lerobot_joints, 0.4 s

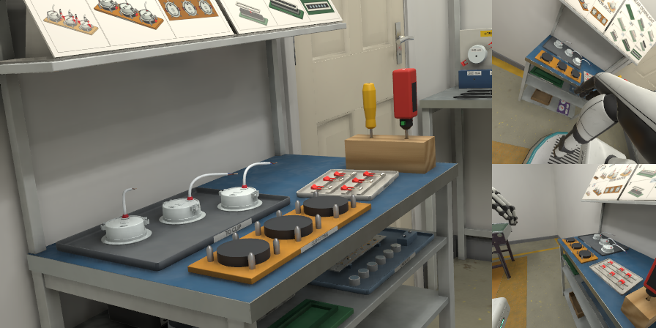R joints -102 -6 111 -68 103 76, 116 412 245, 0 1 -100, 100 0 0, 136, tips 21 -15 175, 30 148 177, 6 149 178, -18 150 173, -40 147 146. Torso joints 405. Base. Camera -206 1302 372, 72 -66 -22, -69 -72 -9
{"j1.pos": -102.0, "j2.pos": -6.4, "j3.pos": 111.3, "j4.pos": -68.4, "j5.pos": 102.7, "j6.pos": 76.4, "grip.pos": 100, "thumb_x.pos": 21.2, "thumb_y.pos": -15.4, "thumb_z.pos": 175.3, "index_x.pos": 29.9, "index_y.pos": 148.4, "index_z.pos": 177.0, "middle_x.pos": 5.6, "middle_y.pos": 149.1, "middle_z.pos": 178.0, "ring_x.pos": -17.8, "ring_y.pos": 149.7, "ring_z.pos": 172.7, "little_x.pos": -39.9, "little_y.pos": 147.0, "little_z.pos": 145.9, "t1.pos": 405.0, "forward.pos": 0.0, "left.pos": 0.0, "turn_left.pos": 0.0}

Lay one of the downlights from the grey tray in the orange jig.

{"j1.pos": -101.8, "j2.pos": -6.3, "j3.pos": 111.3, "j4.pos": -68.4, "j5.pos": 102.8, "j6.pos": 76.2, "grip.pos": 100, "thumb_x.pos": 21.2, "thumb_y.pos": -15.4, "thumb_z.pos": 175.3, "index_x.pos": 29.9, "index_y.pos": 148.4, "index_z.pos": 177.0, "middle_x.pos": 5.6, "middle_y.pos": 149.1, "middle_z.pos": 178.0, "ring_x.pos": -17.8, "ring_y.pos": 149.7, "ring_z.pos": 172.7, "little_x.pos": -39.9, "little_y.pos": 147.0, "little_z.pos": 145.9, "t1.pos": 405.0, "forward.pos": 4.4, "left.pos": 84.4, "turn_left.pos": 0.0}
